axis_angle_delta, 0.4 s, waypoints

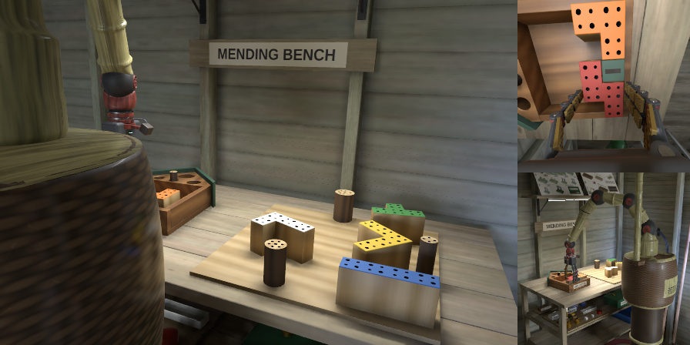R 534 301 929, -1 0 -100, -100 -8 1, 86. Base. Camera -205 -421 1240, 88 39 -26, 41 -91 3

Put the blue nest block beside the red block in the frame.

position: 0.0 -0.4 4.0
base: 0.0 0.0 0.0
